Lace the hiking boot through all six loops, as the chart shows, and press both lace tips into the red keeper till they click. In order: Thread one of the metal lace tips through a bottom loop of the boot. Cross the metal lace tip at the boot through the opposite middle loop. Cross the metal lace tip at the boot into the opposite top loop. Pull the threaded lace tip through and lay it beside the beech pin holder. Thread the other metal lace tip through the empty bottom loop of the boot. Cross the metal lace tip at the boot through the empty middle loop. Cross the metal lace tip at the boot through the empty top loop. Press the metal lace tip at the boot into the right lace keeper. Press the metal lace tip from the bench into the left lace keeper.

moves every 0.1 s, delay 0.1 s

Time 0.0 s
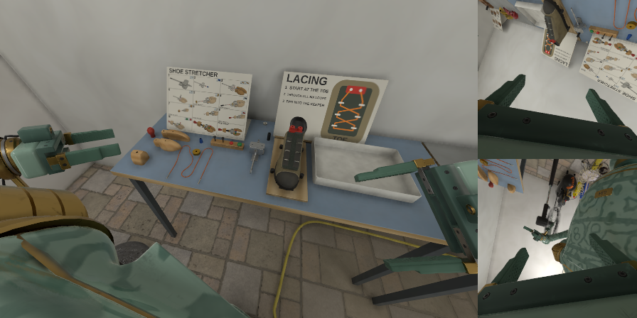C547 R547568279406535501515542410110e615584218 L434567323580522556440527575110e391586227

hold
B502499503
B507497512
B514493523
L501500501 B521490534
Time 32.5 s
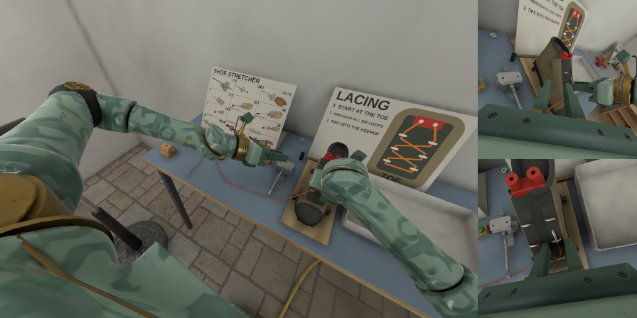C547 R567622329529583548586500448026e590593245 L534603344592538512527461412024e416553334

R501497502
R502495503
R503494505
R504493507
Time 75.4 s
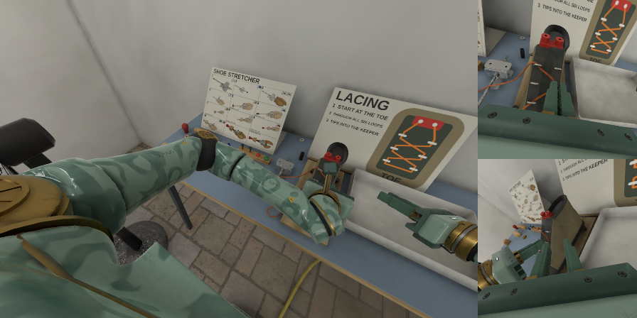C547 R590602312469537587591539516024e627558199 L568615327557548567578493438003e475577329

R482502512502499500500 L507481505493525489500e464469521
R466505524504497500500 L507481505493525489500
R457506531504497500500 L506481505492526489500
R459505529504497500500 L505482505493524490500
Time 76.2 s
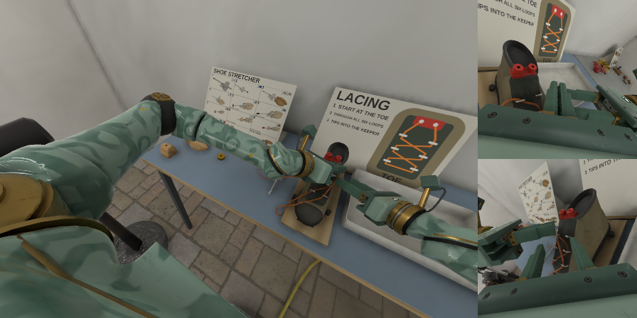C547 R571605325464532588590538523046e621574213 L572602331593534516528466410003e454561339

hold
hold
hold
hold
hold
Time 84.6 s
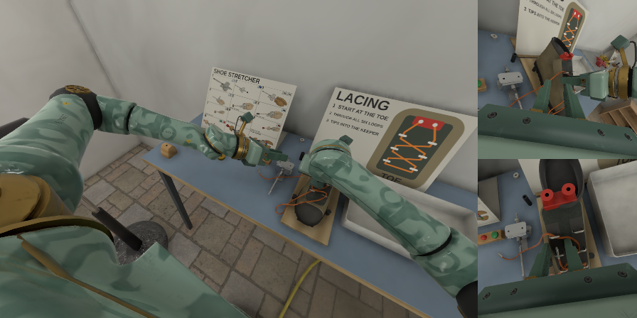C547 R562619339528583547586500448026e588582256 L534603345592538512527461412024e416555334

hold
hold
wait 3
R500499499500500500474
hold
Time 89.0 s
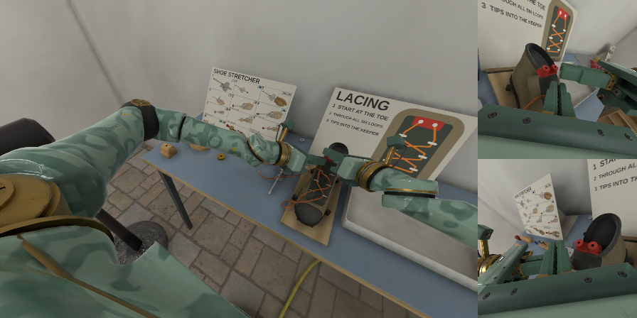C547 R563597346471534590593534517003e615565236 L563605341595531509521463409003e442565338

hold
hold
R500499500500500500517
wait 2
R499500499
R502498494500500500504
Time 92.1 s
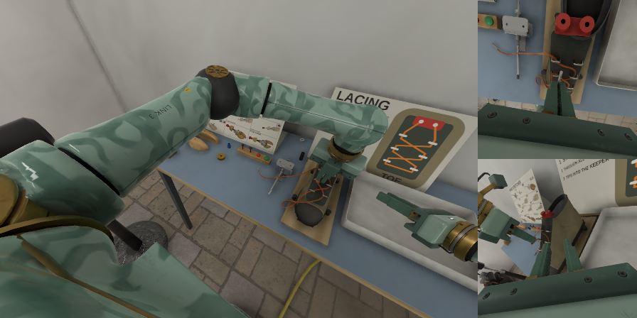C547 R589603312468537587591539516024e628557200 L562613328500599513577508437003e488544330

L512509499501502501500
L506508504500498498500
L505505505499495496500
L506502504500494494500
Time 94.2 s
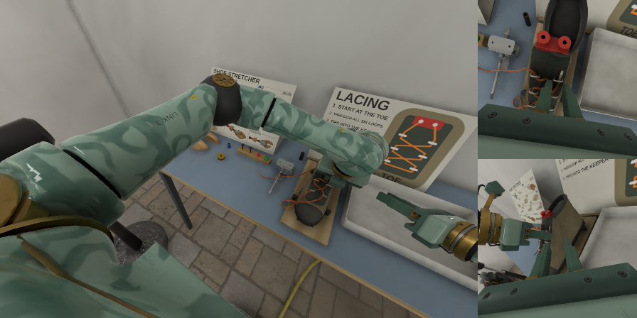C547 R589603312468537587591539516024e627557200 L571617332523590537585500447019e490547329

L497493497508500495500
L500494500507500495500
L504493506504500497500
L506492510502500499500
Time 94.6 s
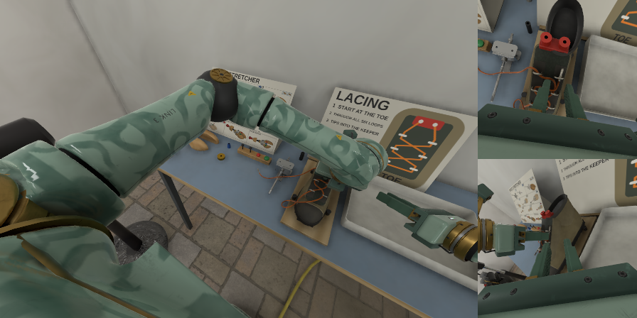C547 R589603312468537587591539516024e627557200 L570615331528584546585500447026e489545330

L507494512
L507497512
L504499507
hold
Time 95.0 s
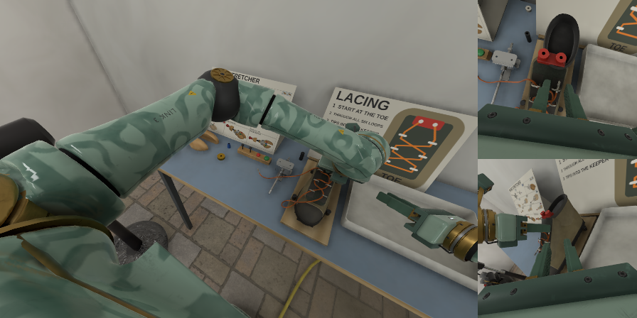C547 R589603312468537587591539516024e627557200 L573613336529583547585500447026e489545329

hold
hold
L500500500
hold
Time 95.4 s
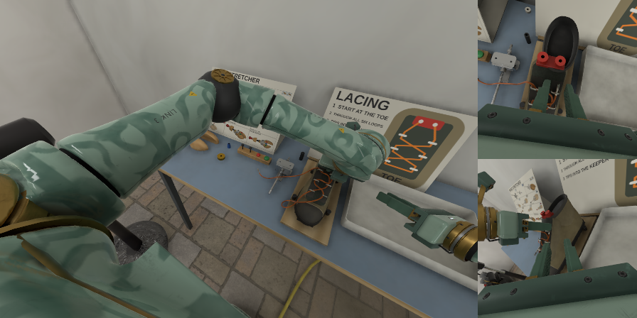C547 R589603312468537587591539516024e627557200 L573612337529583547585500447026e489546329

L501502501
L501503502
L501503502
L501503502
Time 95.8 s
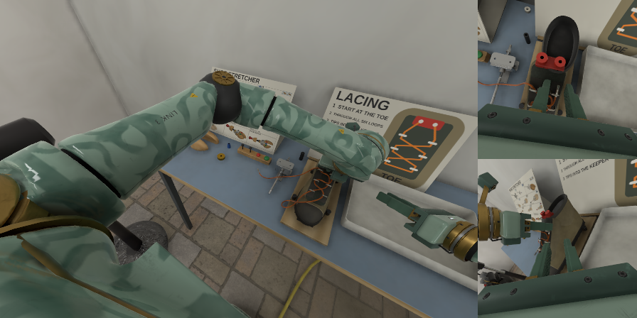C547 R589603312468537587591539516024e627557200 L574613338529583547585500447026e490546329

L501502502
L500502501
L500502501
L500502501
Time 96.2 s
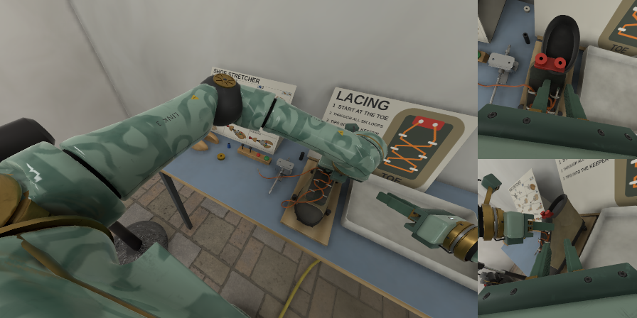C547 R589603312468537587591539516024e627557200 L574615338529583547585500447026e490547329

L500499500
hold
hold
hold
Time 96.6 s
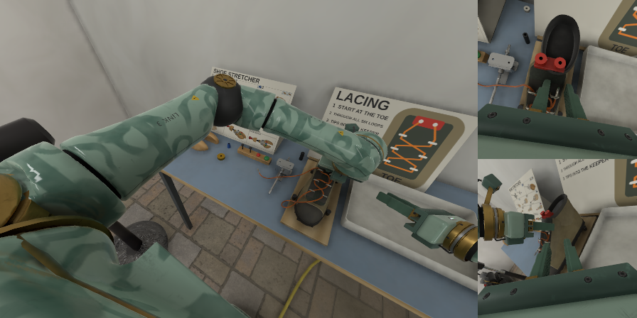C547 R589603312468537587591539516024e627557200 L574615338529583547585500447026e490547329

hold
hold
hold
L499499500500500500474
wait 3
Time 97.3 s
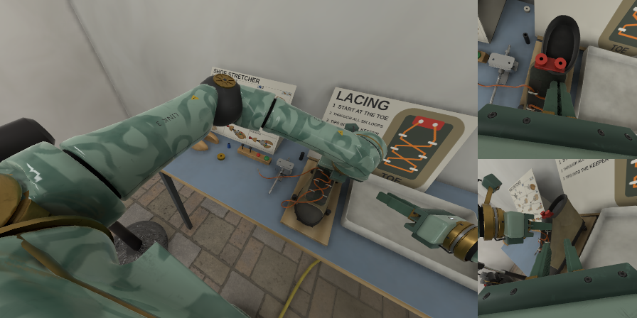C547 R589603312468537587591539516024e627557200 L574615338529583547585500447003e490547329

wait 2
L500497500503500498500
L501495500507500496500
L500493500512500493500
L500493499515500491500
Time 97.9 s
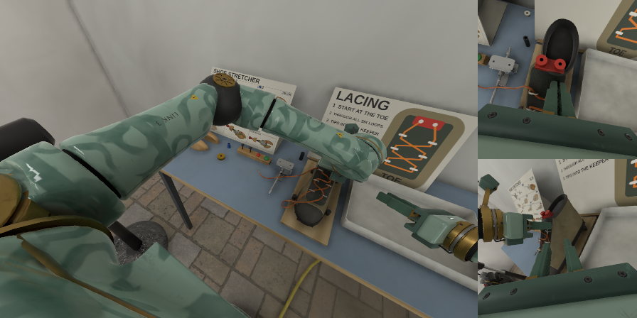C547 R589603312468537587591539516024e627557200 L574614339531580551585500447003e490547329

L500493498516500490500
L499493498516500490500
L499493498514500491500
L500491498511502492500e500502500
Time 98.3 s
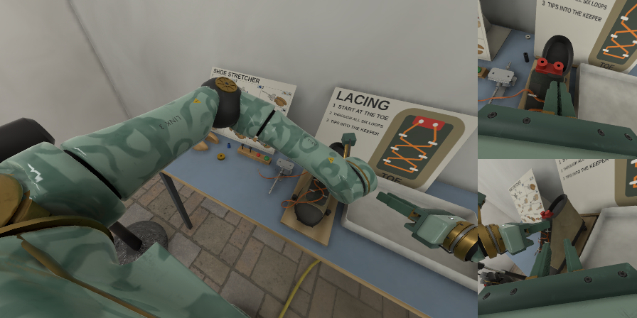C547 R589603312468537587591539516024e627557200 L574612339541561567585500448003e490549328

L502484501506509490500e488493508
R498498502500500500522 L504477503501517488500e473486516
R492495516501499500500 L504477505497522489500e464484519
R486491532502498500500 L505480505494524489500e460486518
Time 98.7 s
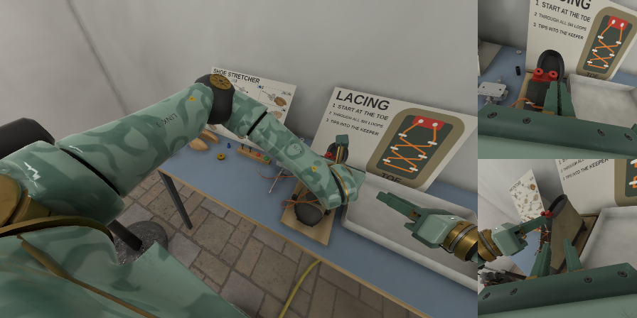C547 R589603312468537587591539516029e627557200 L576605340558547567578493438003e485547332

R483489539503498500500 L507479506493525489500e461489515
R483488539503498500500 L508476507494525488500e463494512
R483488538503498500500 L508473508495524487500
R484489536503499500500 L505482505494523490500
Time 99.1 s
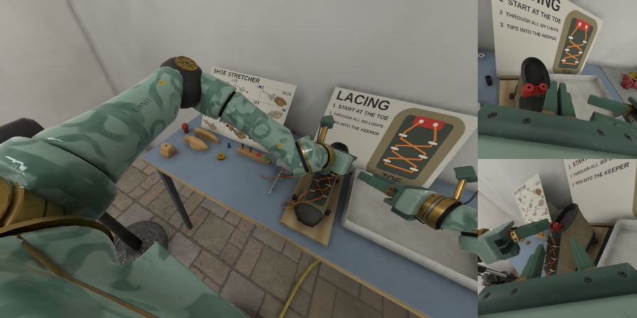C547 R583599327465534587590539521046e625557215 L579598341583541538550476417000e469543338

R490494522502499500500 L502491504496515494500
R497498507
hold
hold
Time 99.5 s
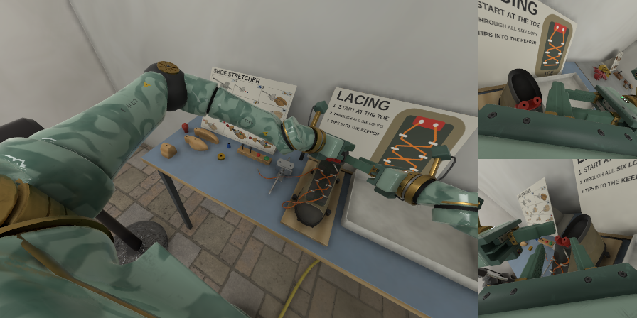C547 R579596337464532588589538523046e623558224 L580593343593534516528467410000e462546339

hold
hold
hold
hold
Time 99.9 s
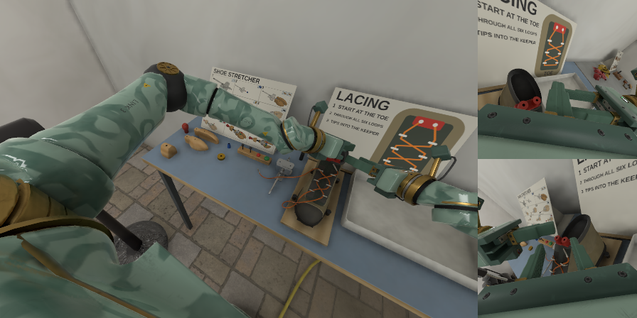C547 R579596337464532588590538523046e623558224 L580593343593534516528466410000e462546340

L484492497500500500524
R499500500499501499478 L468487495
R496503499492506496500 L458491496
R495508498484511492500 L456501498499501500500
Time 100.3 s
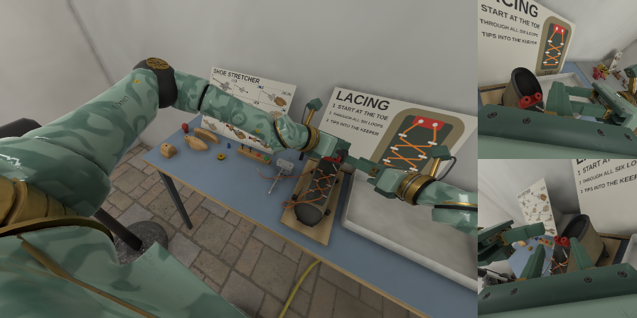C547 R579597337464532588590538523038e622558224 L574590342593534516528466410000e455544341

R495510498480513490500 L455512502498501501500
R495511498480513488496 L455519504497501501500e457510496
R494511499480512487500 L454522504497501501500
R494511500480511485500 L454522504497501501500
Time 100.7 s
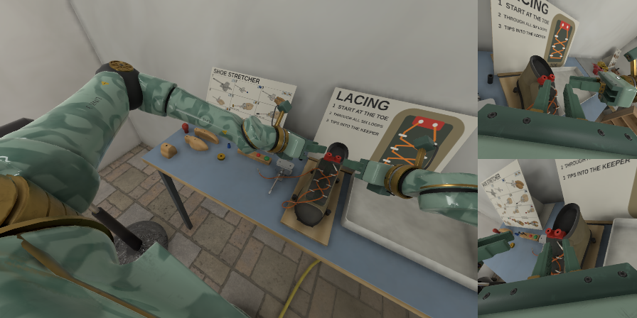C547 R577601337485557580596528498020e620546233 L555594343592535515528464411024e437547340

R494510502480510483500e467467543 L454522505498501502500
R493510504481509482500e460470544 L457520505498501502500
R493510505482508481500 L473512503
R494509504483507482500 L491504500
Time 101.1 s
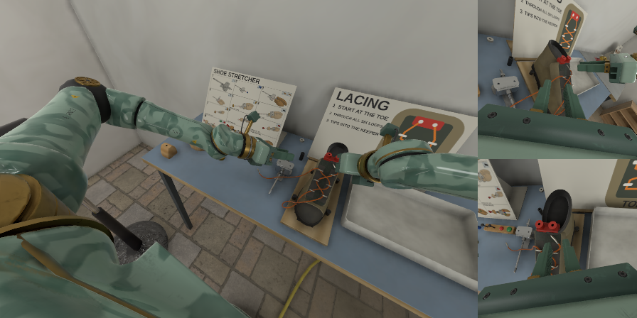C547 R574606337511578562598502480020e607533250 L536603345592537513528462412024e419552335

R496504503489504489500
R498501501
R500499499499500499500
hold
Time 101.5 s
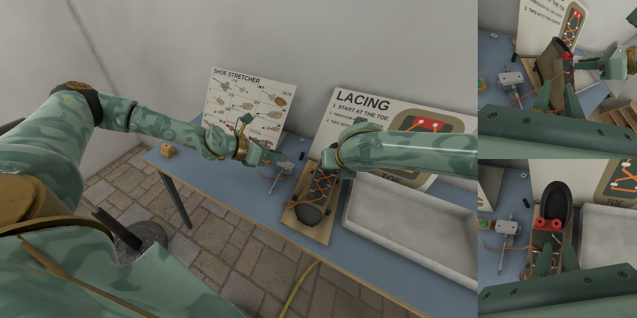C547 R573609339528584547595482476020e595530260 L534604345592538512527461412024e417553334

hold
R501506502500499499500
R503510503499497498500
R503508502
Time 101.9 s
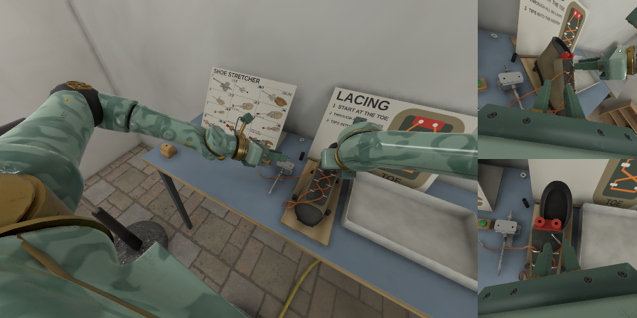C547 R573610339529583547595481477020e595531260 L534604345592538512527462412024e417553334

hold
hold
hold
R500500500
R501502501
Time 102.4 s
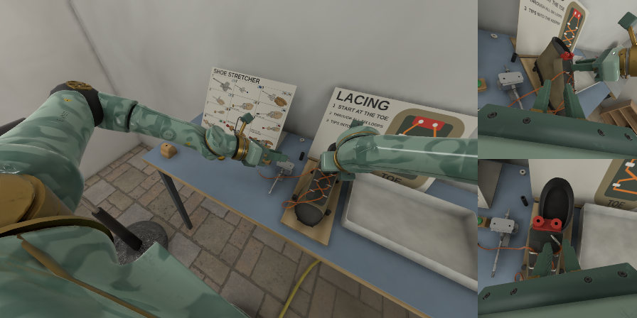C547 R574612340529584547596479479020e595532261 L534604345592538512527462412024e417553334

R501503502
R501503502
R500502501
R500502500
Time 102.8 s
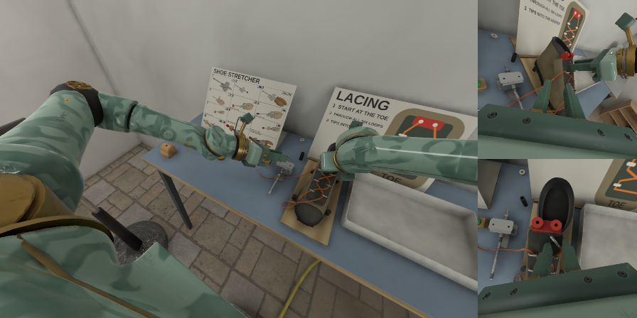C547 R574613340529584547595479479020e594534261 L534604345592538512527462412024e417553334

R500502501
R501502501
R500499500
hold
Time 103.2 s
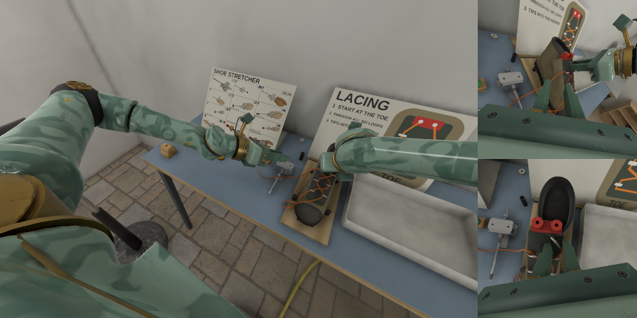C547 R574614341528584547596479479020e594534262 L534604345592538512527462412024e417553334

hold
hold
R500500499
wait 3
R500499500500500500480
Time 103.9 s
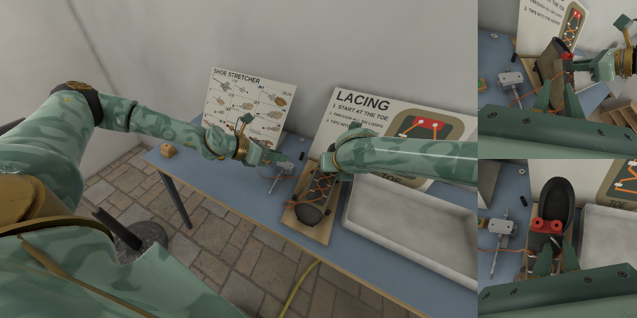C547 R574614341528584547596479479020e594534261 L534604345592538512527462412024e417553334

hold
hold
R504499501
hold
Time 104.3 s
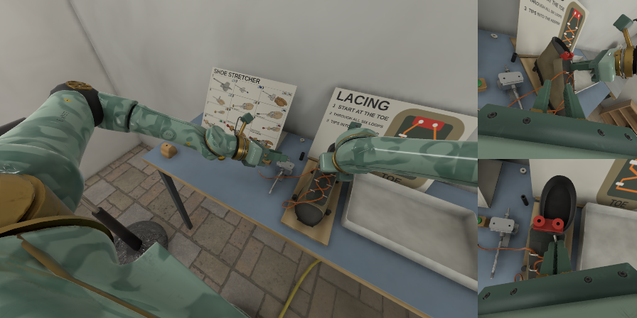C547 R574614341528584547596480479003e594534262 L534604345592537512527462412024e417553334

hold
hold
R502498500508500498500
R502497499516501498500
R500496498517503500500
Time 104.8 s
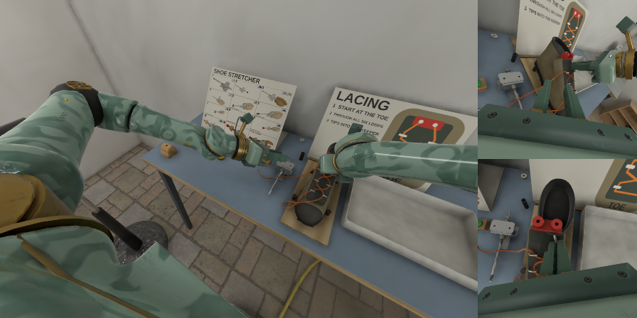C547 R574613340529579553595480477003e595534261 L534604345592538512527461412024e417553334

R498496498514505501500
R498496499512506501500
R499496499511506501500
R499496499512506501500
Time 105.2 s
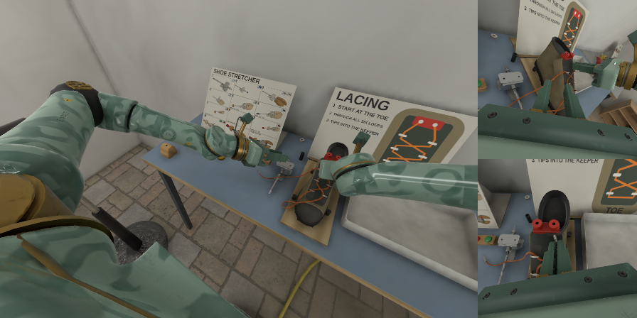C547 R574612340533568565593487467003e598537259 L534604345592538512527462412024e417553334

R499495499512506501500
R499495499511507501500
R500495500511506501500
R500492501511500503500
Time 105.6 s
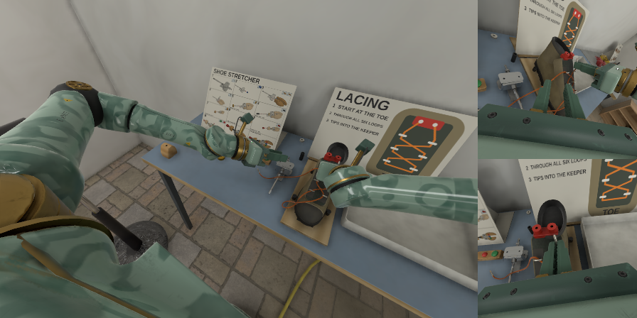C547 R574610340539557572590495456003e599541259 L534604345592538512527462412024e417553334

R502489502510493506500e515498487 L503498499500500500506
R503487503509488508500 L520492498
R504485504509486508500 L537486498501500499500
R505484504508484509500 L547483497
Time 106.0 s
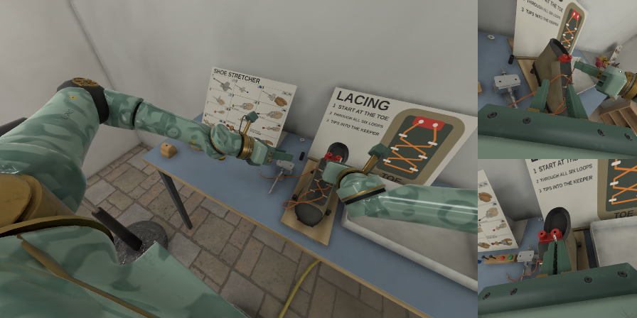C547 R574606341526550583593509465003e604541254 L540602345592537512527462412030e420552335

R505484504507482509500 L547483497501500499500
R505484504507480509500 L546483497
R506484504507480510500 L546482497501499499500e546486505
R506485504506480510500 L546482497501499499500e546486502
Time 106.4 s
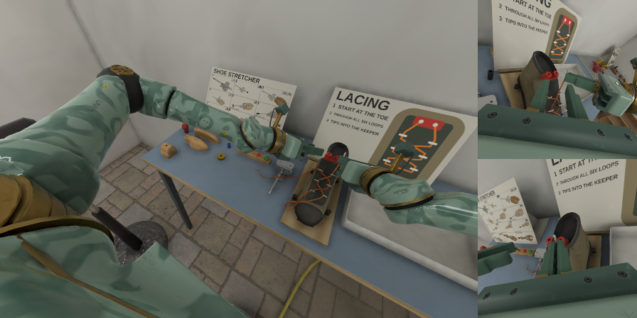C547 R575601342496544590596525492003e614542243 L559595344592536512526462411030e439548340

R507485503506481509500 L543484496501500499500e543488499
R505489502504488505500 L527490497
R503493500 L509495499
hold
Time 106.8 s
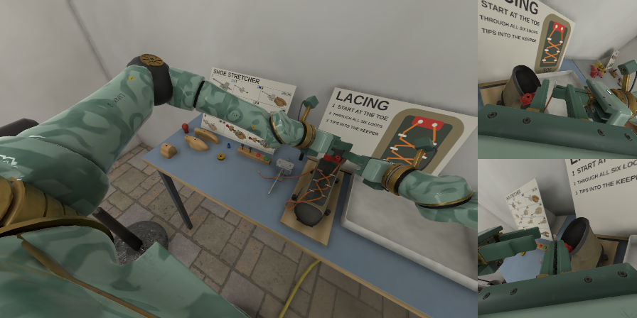C547 R577598343473537589593535514003e618547235 L574591343593535513526463411030e454543341

hold
L501501499500500500484
L509505500
R500500500 L515509501
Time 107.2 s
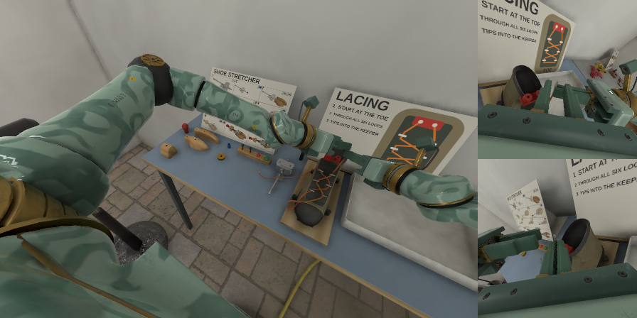C547 R577597343473537589593535514003e619547234 L574591343593535513526463411014e455543341

R500500500 L515508502
L511504502500499499500
L505501500
L503500500500499500486
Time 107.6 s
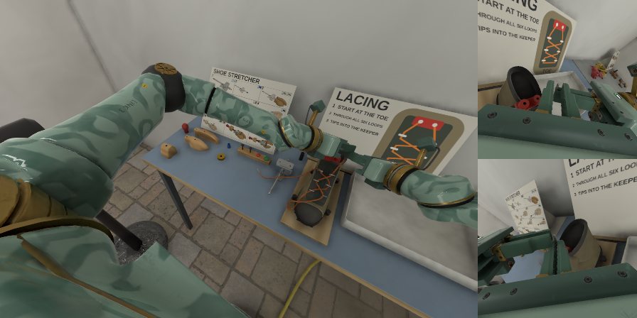C547 R578598343474537589593535513003e619547234 L579594343593535513526462411014e460547340

L502500500500500500500
hold
hold
hold
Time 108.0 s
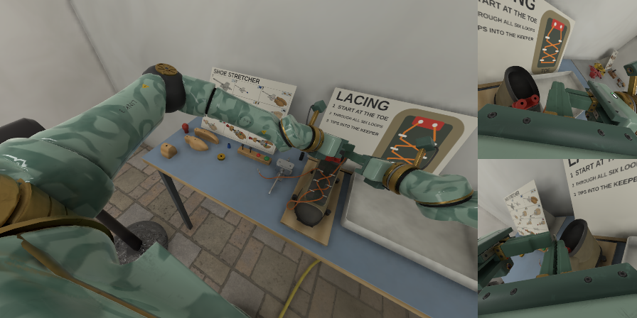C547 R578598344474537589593535512003e619547235 L580593342593534511525462411000e461547340

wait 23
L497500503
L493499503
L493498503
L494498500501499500515
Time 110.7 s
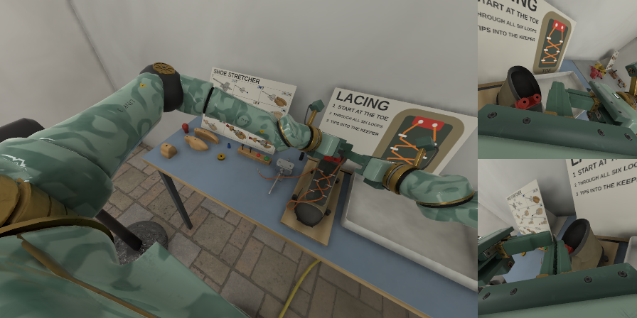C547 R577597343473537589593535514003e619547234 L578593343593535513526462411000e460547340

L497497500
L499497500500500500500
L500497501
hold
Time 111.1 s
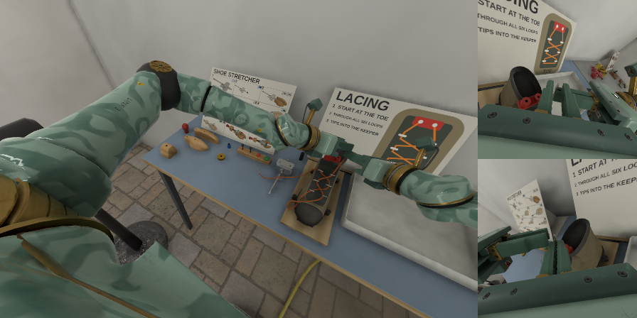C547 R577597343473537589593535514003e619547234 L577592343593535513527463411015e458546340

hold
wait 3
L503500499
L506501499
L508502499
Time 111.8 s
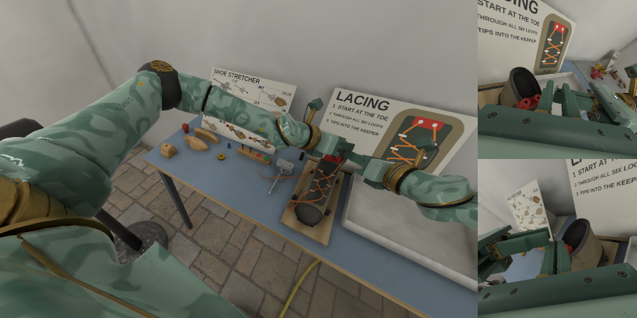C547 R577597343473537589593535514003e619547234 L578592343593535513527463411015e459546340

L507502500
hold
hold
L500499499
hold
